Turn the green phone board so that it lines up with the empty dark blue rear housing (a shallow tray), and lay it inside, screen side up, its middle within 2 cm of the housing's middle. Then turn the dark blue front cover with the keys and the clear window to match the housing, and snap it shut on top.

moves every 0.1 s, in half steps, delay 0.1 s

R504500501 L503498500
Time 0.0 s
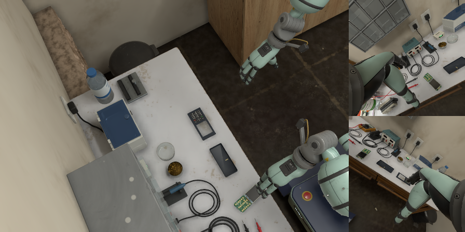C564 R535827441500600499411500454096t515488623i521606624m504606625r487607622e605720490 L538812344499600500589501545096t515512623i521394624m504394625r487393622e605778286

R503498503m500498500
Ri498500500m500481499r500489501
Ri496500500m500456485r500458494
Ri495500500m502445462r502437467
Rm502459456r503449447
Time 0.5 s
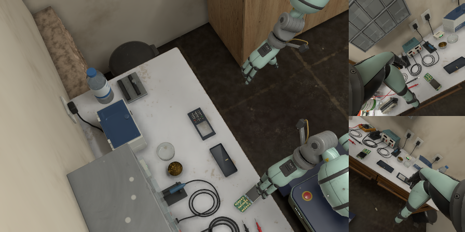C564 R535827441501600499411500454086t515488623i518605624m504572617r487577620e605720490 L538812344499600500589500545096t515512623i521394624m504394625r487393622e605778286

Ri498500500m502482469r502477457
Rr501496479
Rm500499494r500499493
Ri499500500m500500495r500500495
R503508500t500503501i500496501
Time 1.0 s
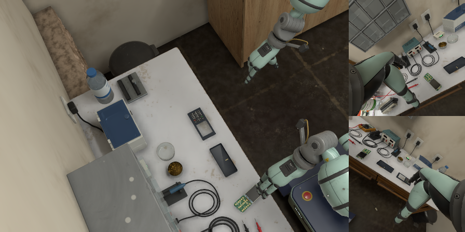C564 R535827441501600499411500454072t515488623i515605624m506543577r490539569e605720490 L538812344499600500589501545096t515512623i521394624m504394625r487393622e605778286

R502524494t500507501i500493501r500501498
R502552488t500510501i500491501
R501580483t500511500i500490500
R499600476t500509499i500490496
R499610470500498500500t500509494i500490491
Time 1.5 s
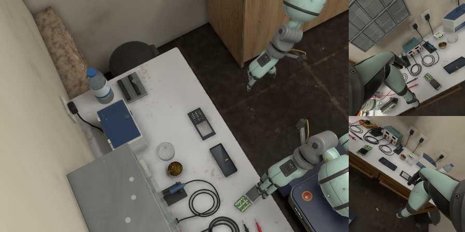C564 R535840437501600499411500454053t515500624i515593625m506544574r490540566e598735501 L538812344499600500589501545096t515512623i521394624m504394625r487393622e605778286

R501600462502490501500t500507494i500495493
R501580452502480501500t500504494i500496493
R500550443502470501500t500504494
R499524442500462500500t500504499i500497500
R495508444500460500500t500501498i500500499
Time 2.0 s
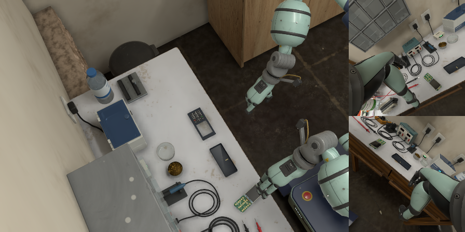C564 R533861424501600500420501440038t516510616i515583615m506544574r490540566e581769508 L538812344499600500589501545096t515512623i521394624m504394625r487393622e605778286

R494504438499458502500t500500498e503700497
R496504432499452502500
R496502419499446502500
R493504411499442502500
R491504407499440502500
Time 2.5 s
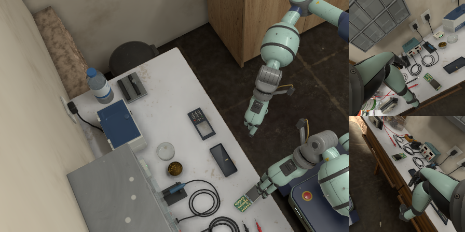C564 R531863405501600500452501412038t516511614i515583614m506544574r490540566e579808504 L538812344499600500589501545096t515512623i521394624m504394625r487393622e605779286

R491504407499440502500
R490502409499440502500
R491502410499440502500
R491504410499440502500
R490504409500440503500
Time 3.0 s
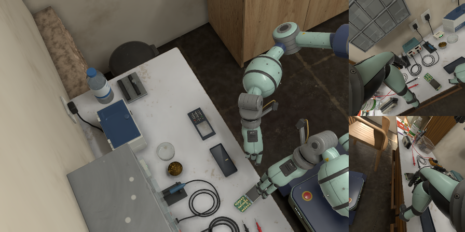C564 R528864381501600500506500400038t516511614i515583614m506544574r490540566e565828479 L538812344499600500589501545096t515512623i521394624m504394625r487393622e605778286

R490504409500442503500
R491506410499442502500
R492514413500446500500
R492522416500454500500
R493526427499466502500
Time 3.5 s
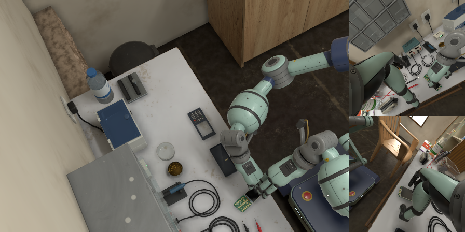C564 R524867356501600500555500416038t516511614i515583614m506544574r490540566e553830446 L538812344499600500589501545096t515512623i521394624m504394625r487393622e605778286

R495524449499480502500
R499516473500490503500
R502506491
R503500500
hold
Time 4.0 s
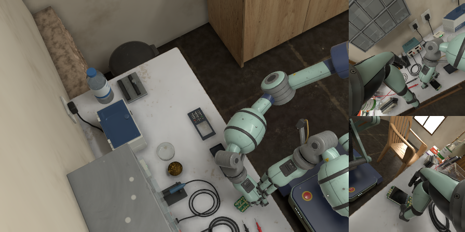C564 R523872346500600500566500425038t516511614i515583614m506544574r490540566e551828429 L538812344499600500589501545096t515512623i521394624m504394625r487393622e605778286

hold
hold
hold
R504496501
hold
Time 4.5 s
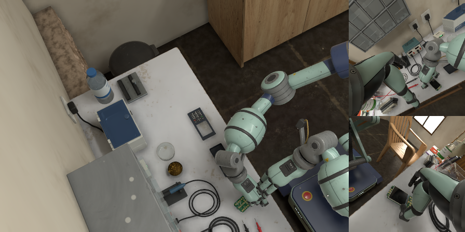C564 R523872346500600500566500425038t516511614i515583614m506544574r490540566e551828430 L538812344499600500589501545096t515512623i521394624m504394625r487393622e605778286

hold
R503496503
hold
R503498503
R499506502
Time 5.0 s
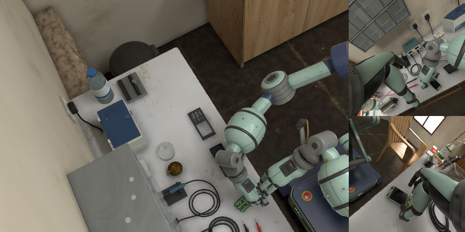C564 R523871346500600500566500425038t516511614i515583614m506544574r490540566e551828430 L538812344499600500589501545096t515512623i521394624m504394625r487393622e605778286

R496514502
R496518502
R499520502
R502516501
R503512503
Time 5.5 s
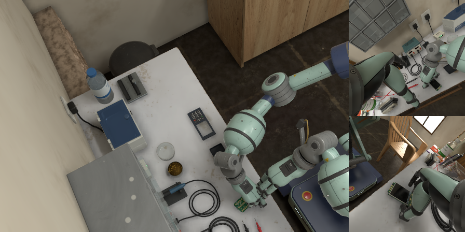C564 R522876346500600500566500425038t516511614i515583614m506544574r490540566e552829429 L538812344499600500589501545096t515512623i521394624m504394625r487393622e605778286

R503506503
hold
Rt499500500
hold
Rt500502498i500498498
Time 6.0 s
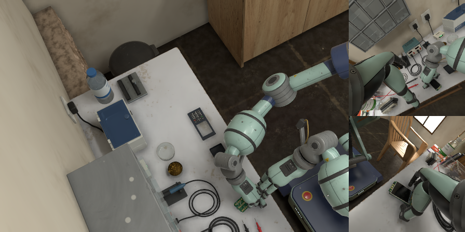C564 R522877346500600500566500425038t515511613i515583614m506544574r490540566e552830428 L538812344499600500589501545096t515512623i521394624m504394625r487393622e605778286

R503502503t501505494i501495494
R503506503t501508493i501492494
R502506501t501510495i501491496
R502504501t501509498i500494499
Rt500503499i500498499
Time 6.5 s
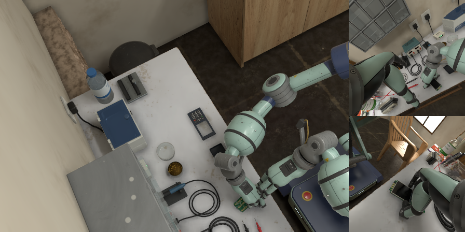C564 R522879346500600500566500425024t516519607i516574608m506544574r490540566e552830428 L538812344499600500589501545096t515512623i521394624m504394625r487393622e605779286

Rt500504499i500496499m500500497r500500497
Rt500505499i501494498
Rm500500497r500500497
R504494501t501506498m500500497r500500497
R504488501m500500497
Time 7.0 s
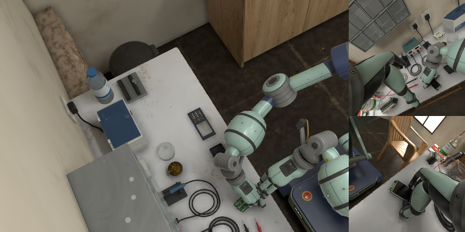C564 R522879346500600500566500425024t516520607i516574607m506544571r490540563e552830428 L538812344499600500589501545096t515512623i521394624m504394625r487393622e605778286

R503478503m500500497r500500497
R503472503m500500497r500501497
R503472503
R503474503t499506498m500500497r500501497
R502482501t499507498i501493498m501500497r500501498
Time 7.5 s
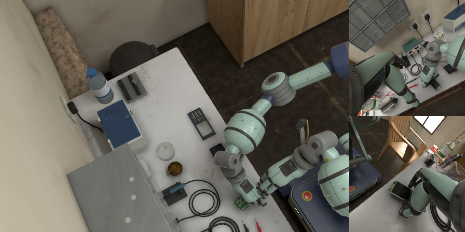C564 R522874347500600500566500425023t517521606i517573607m506544566r490541558e552829429 L538812344499600500589501545096t515512623i521394624m504394625r487393622e605778286

hold
Rt500507499m500501498r500501499
Rr500501499
hold
R501496506500506500500
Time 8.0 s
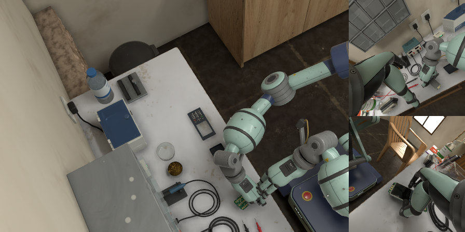C564 R522872346500600500566500425024t516521607i517573608m506545563r490543556e551828429 L538812344499600500589501545096t515512623i521394624m504394625r487393622e605778286

R497494510501516498500
R491490521500530497500
R484486529501542496500
R479488535501552496500
R478488536502558494500
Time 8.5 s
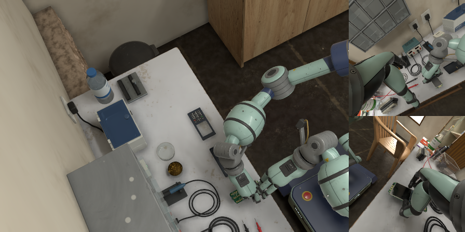C564 R519870351502600501545500411024t516521607i517573608m506545563r490543556e552830435 L538812344499600500589501545096t515512623i521394624m504394625r487393622e605778286

R478494539502560494500e506504544
R477496541501558496500
R477498541499558494500
R478498539498558493500
R477498538498560493500
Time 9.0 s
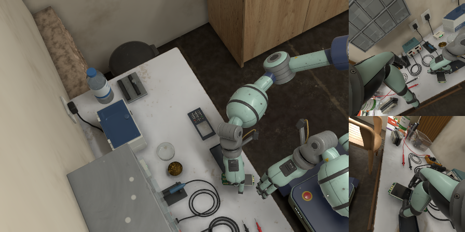C564 R512869361508600499493499400024t516521607i517573608m506545563r490543556e555832451 L538812344499600500589500545096t515512623i521394624m504394625r487393622e605779286

R478500539498560496500
R478498539498558496500
R478498539497558495500
R478500539497560495500
R478506539495560496500
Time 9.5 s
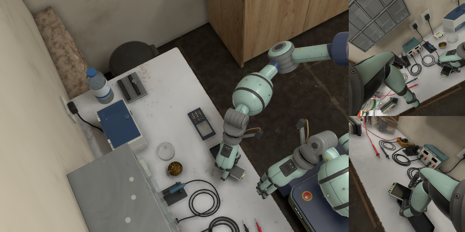C564 R506870371511599491443499418024t516521607i517573608m506545563r490543556e560833463 L538812344499600500589500545096t515512623i521394624m504394625r487393622e605779286

R479508538495556496500
R482512534497550497500
R487510525498538499500
R492508516497526500500
R498502509497514500500
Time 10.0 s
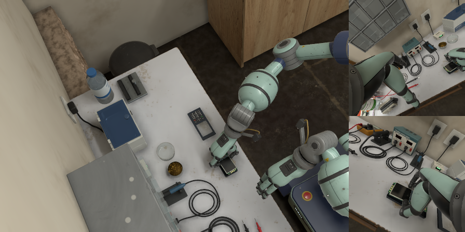C564 R500872379508598484413499450024t516521607i517573608m506545563r490543556e565837468 L538812344499600500589501545096t515512623i521394624m504394625r487393622e605779286

hold
hold
hold
R502502501
R500506503498498496500
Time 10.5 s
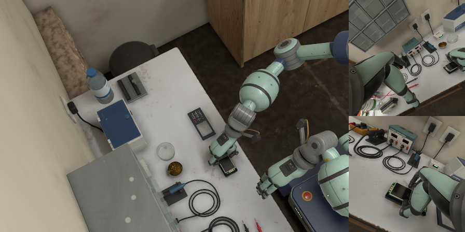C564 R500873379508598482411499454024t516521607i517573608m506545563r490543556e566838468 L538812344499600500589501545096t515512623i521394624m504394625r487393622e605779286

R503508503
R503506503
R503504503
hold
hold
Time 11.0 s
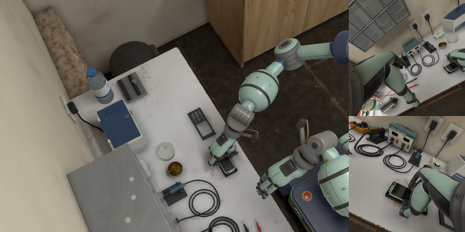C564 R500875380510598482412500453024t516521607i517573608m506545563r490543556e566838468 L538812344499600500589501545096t515512623i521394624m504394625r487393622e605779286

R502500501497502500500
R502500501496502499500
R503502503
R502504501
hold
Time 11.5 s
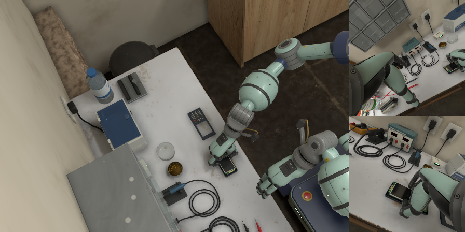C564 R500875380510597480411500454024t516521607i517573608m506545563r490543556e567838469 L538812344499600500589501545096t515512623i521394624m504394625r487393622e605779286

hold
hold
Rt500504499i500497499
R503496503t501500500i500499500
R503494503t500499500i500501500
hold
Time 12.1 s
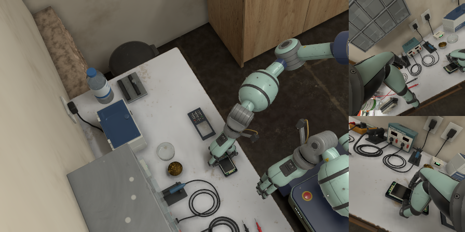C564 R500876380510597480411499454024t516520607i516573608m506545563r490543556e567838469 L538812344499600500589501545096t515512623i521394624m504394625r487393622e605779286

R503494500t499498500i500502500
R502492501t499496500i499504500m500499505r500498504
R501482506t499493504i499507505m500500506r500499505
R498472512t499490509i499508509m500500506r500500506
R488464527503500503500t500489513i500508513m500500506r500499506
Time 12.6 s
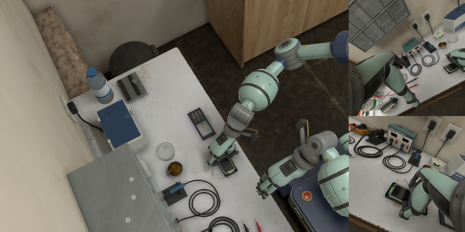C564 R500874380510597480411499454030t515516608i516578609m506544567r490541559e567838469 L538812344499600500589501545096t515512623i521394624m504394625r487393622e605779286

R479462547507500504500t500494510m500499505
R467470569511500506500t499498505i500504505m500499504r500499503
R457484587513500506500
R454496597515500507500t500500501m500500501r500500501
R451502600515500507500
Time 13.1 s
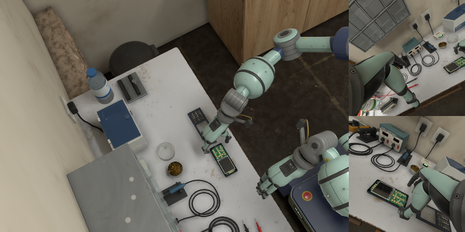C564 R493866394506599487411500454044t514507621i515588622m506543574r490541565e565831476 L538812344499600500589501545096t515512623i521394624m504394625r487393622e605778286

R456508594514500509500t501498500
R461512582512502507500t499499500
R473512561509502505500t499499500
R484510539506500502500
R495506519
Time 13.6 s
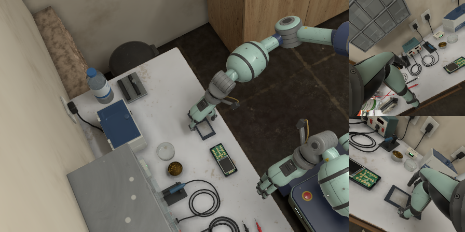C564 R481869416501600498411500454045t514506622i515588622m506543574r490540566e567825484 L538812344499600500589501545096t515512623i521394624m504394625r487393622e605779286

Rt501500500
hold
hold
R515498489
R532496474
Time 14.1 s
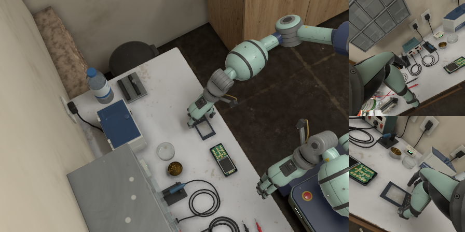C564 R480870418500600500411500454045t515506622i515588622m506543574r490540566e567824484 L538812344499600500589501545096t515512623i521394624m504394625r487393622e605779286

R555496452
R573496433
R584502424
R582506425
R564508444
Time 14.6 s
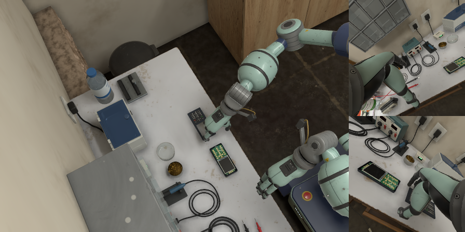C564 R497870402500600500411500454045t515506622i515588622m506543574r490540566e568829483 L538812344499600500589501545096t515512623i521394624m504394625r487393622e605778286

R542508465
R520506485
R509508495
R503508500
R502506501
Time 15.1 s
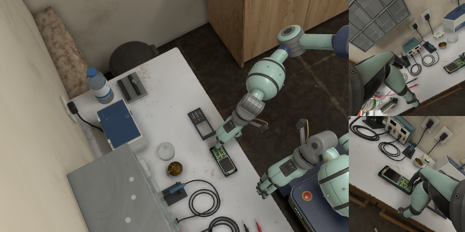C564 R504872395500600500411500454045t515506622i515588622m506543574r490540566e570833479 L538812344499600500589501545096t515512623i521394624m504394625r487393622e605778286

R501502498
R503504500
R503504500
R503500500
R503500500
hold
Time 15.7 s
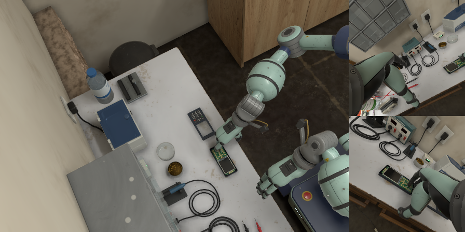C564 R504873395500600500411500454045t515506622i515588622m506543574r490540566e570834479 L538812344499600500589501545096t515512623i521394624m504394625r487393622e605779286

hold
R502496501
R502492501
R498482506
R493474512
R476468527
R459470544e482474503
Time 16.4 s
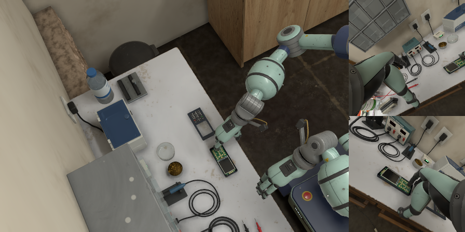C564 R503870396500600500411500454045t515506622i515588622m506543574r490540566e569833479 L538812344499600500589500545096t515512623i521394624m504394625r487393622e605779286

R441480563
R429492574
R429506574
R437512567
R454512550
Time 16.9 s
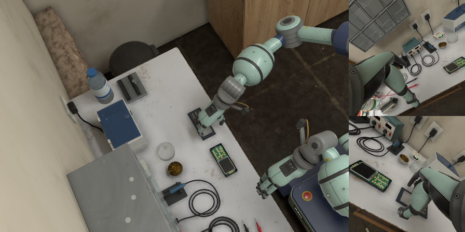C564 R488867411500600500411500454045t515506622i515588622m506543574r490540566e567825484 L538812344499600500589501545096t515512623i521394624m504394625r487393622e605778286

R473510532
R491506514
R501502506
hold
hold
R503508503
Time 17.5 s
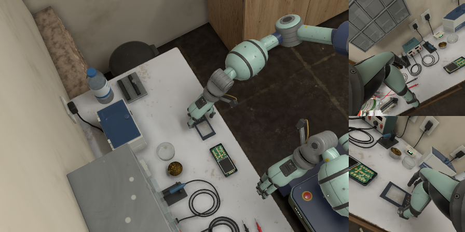C564 R480870418500600500411500454045t515506622i515588622m506543574r490540566e567824484 L538812344499600500589501545096t515512623i521394624m504394625r487393622e605778286

R503516503
R503522503
R503520503
R503516503
R503512503
